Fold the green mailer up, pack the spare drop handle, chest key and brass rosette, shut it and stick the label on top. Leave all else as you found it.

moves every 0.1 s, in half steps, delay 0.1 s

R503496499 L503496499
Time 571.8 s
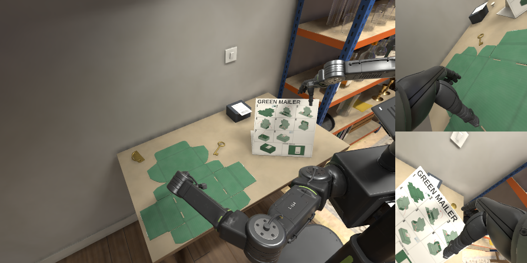C543 R610645451500600500488500599081t513490603i518589604m503590605r489590602l476588586e685594403 L470690368500600500512500401080t513510603i518411604m503411605r489410602l476412586e526639296

R503492499 L503492499
R503482499e497486501 L503482499e497488501
R503468499e497470501 L503468499e497474501
R503452497e497456501 L503450499e497458501
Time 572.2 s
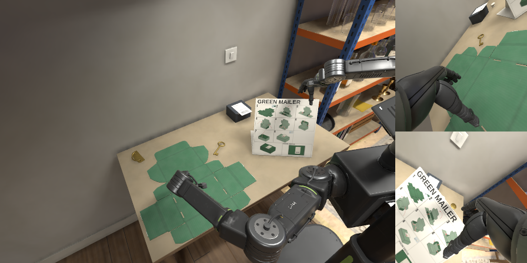C543 R610643451500600500487500599081t513490603i518589604m503590605r489590602l476588586e685593403 L470689368500600500512500401080t513510603i518411604m503411605r489410602l476412586e526639297

R503440497e497450501 L503438499e499450502
R503434497e498448499 L503432499e499446502
R503438499e497448501 L501438498e499448502
R503444499e497448501 L501444498e499450502
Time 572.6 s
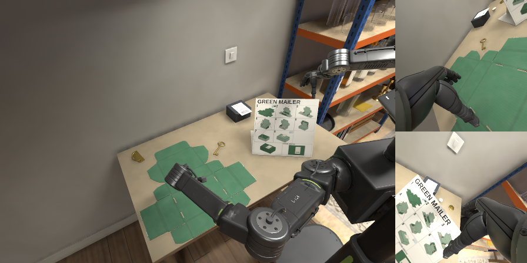C543 R610633450500600500488500599081t513490603i518589604m503590605r489590602l476588586e686585403 L470679369500600500512500401080t513510603i518411604m503411605r489410602l476412586e526630297

R501446498e497450501 L501446498e498452499
R501448498e497450501 L503446499e498452499
R503446499e497450501 L503444499e500452500
R503444499e497450501 L503444497e500452500
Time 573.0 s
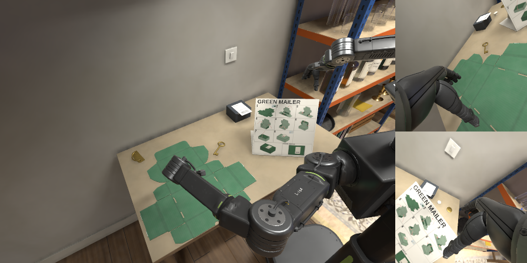C543 R610624451500600500487500599081t513490603i518589604m503590605r489590602l476588586e685576403 L470670369500600500512500401080t513510603i518411604m503411605r489410602l476412586e526621297

R503446497e497450501 L503446497e500452500
R503448497e497450501 L503448499e498452499
R503450497e497450501 L503450499e497452501
R503456499e497450503 L503456499e497456501
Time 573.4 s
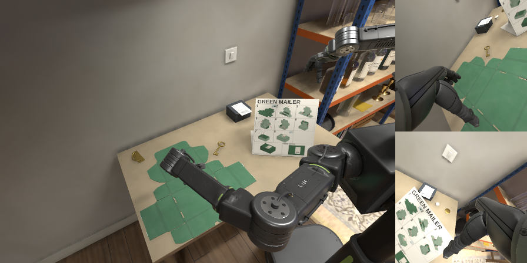C543 R610614450500600500487500599081t513490603i518589604m503590605r489590602l476588586e685565403 L470660368500600500512500401080t513510603i518411604m503411605r489410602l476412586e526610297

R503470499e497462503 L503468499e497468501
hold
hold
hold
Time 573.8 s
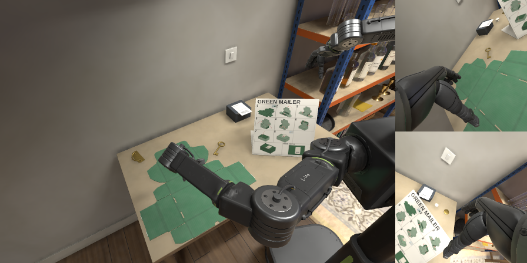C543 R610611451501600500488500599081t513490603i518589604m503590605r489590602l476588586e685560403 L470657368500600500512500401080t513510603i518411604m503411605r489410602l476412586e526606296

hold
B498503501
B494509504
B490516508
B486523511
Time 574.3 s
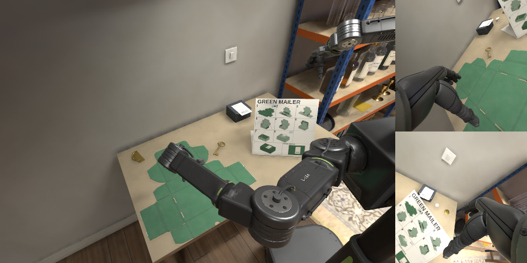C543 R609611450500600500487500599081t513490603i518589604m503590605r489590602l476588586e683560402 L469656367500600500513500401080t513510603i518411604m503411605r489410602l476412586e525606295

B481529514
B477535516
B474541519
B471546521
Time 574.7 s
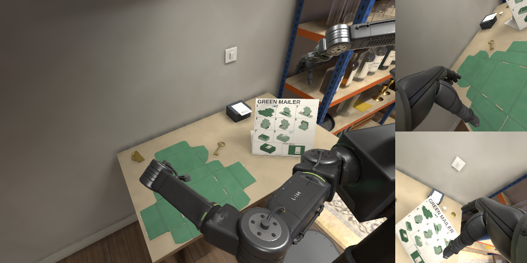C543 R592611439500600500483500599081t513490603i518589604m503590605r489590602l476588586e670560394 L456657351500600500517500401080t513510603i518411604m503411605r489410602l476412586e515606281

B468549524
B465553525
B463556527
B462558528
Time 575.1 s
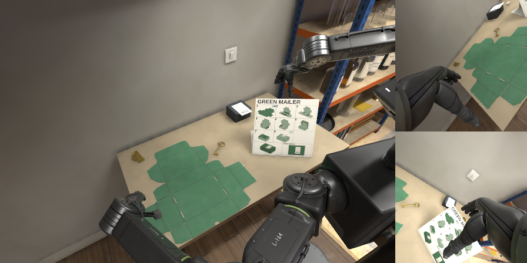C543 R566611420501600500476500597081t513490603i518589604m503590605r489590602l476588586e647560380 L437657322500600500523500403080t513510603i518411604m503411605r489410602l476412586e501606257

B461559528
B460560528
B461559528
B462558528
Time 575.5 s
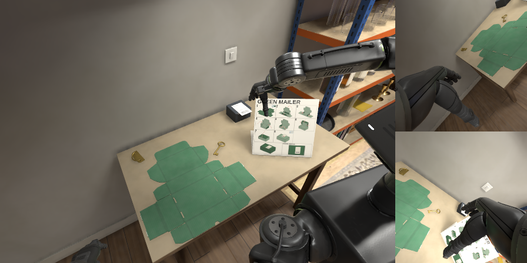C543 R537611393501600500468500595081t513490603i518589604m503590605r489590602l476588586e621560361 L416657285500600500532500405080t513510603i518411604m503411605r489410602l476412586e485606225

B463556527
B465554525
B468550524
B470545522
